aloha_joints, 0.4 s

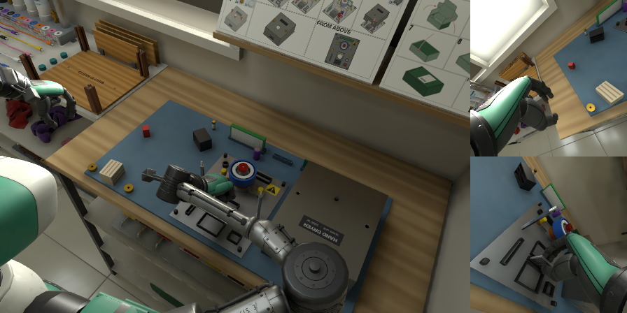R joints 117 53 -108 128 54 -90 82, 482 -194 58, -3 -27 -96, 98 -17 2, 11, tips 15 34 124, 24 60 125, 6 60 126, -10 41 62, -21 39 58. L joints 145 74 -119 117 86 -65 35, 518 268 170, -1 -1 -100, -99 16 0, 34, tips 15 -22 124, 24 -71 125, 6 -72 126, -10 -40 66, -22 -39 59. Torso joints 186. Base. Camera 20 -381 811, 63 20 -75, 34 -94 4
[2.526, 1.283, -2.080, 2.039, 1.500, -1.135, 0.614, 0.36, 0.015, -0.022, 0.124, 0.024, -0.071, 0.125, 0.006, -0.072, 0.126, -0.010, -0.040, 0.066, -0.022, -0.039, 0.059, 2.045, 0.933, -1.890, 2.239, 0.946, -1.572, 1.423, 0.11, 0.015, 0.034, 0.124, 0.024, 0.060, 0.125, 0.006, 0.060, 0.126, -0.010, 0.041, 0.062, -0.021, 0.039, 0.058, 0.186, 0.000, 0.000, 0.000]

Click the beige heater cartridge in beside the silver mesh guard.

[2.524, 1.281, -2.080, 2.044, 1.496, -1.133, 0.622, 0.43, 0.015, -0.016, 0.124, 0.024, -0.078, 0.125, 0.006, -0.078, 0.125, -0.010, -0.040, 0.065, -0.021, -0.039, 0.059, 2.049, 0.934, -1.886, 2.238, 0.952, -1.574, 1.418, 0.11, 0.015, 0.034, 0.124, 0.024, 0.060, 0.125, 0.006, 0.060, 0.126, -0.010, 0.041, 0.066, -0.021, 0.039, 0.059, 0.186, 0.000, 0.000, 0.000]
